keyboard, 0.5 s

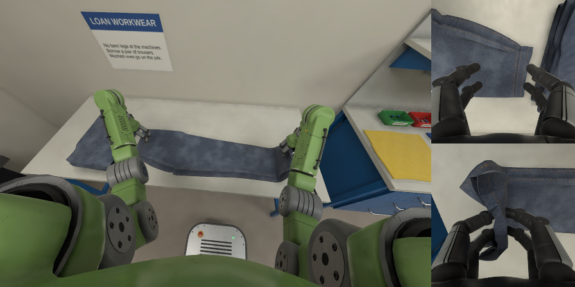R 357 614 361, 0 100 -1, -100 0 9, 2, tips 18 -12 144, 18 6 143, -18 9 144, -18 -10 144. L -408 615 451, 0 100 0, -100 0 9, 76, tips 19 46 147, 18 -46 146, -18 -46 146, -18 46 146. Base. Camera 765, 0 82 57, 100 0 0

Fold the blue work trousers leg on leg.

R> a9 r5 w1 l1 x2
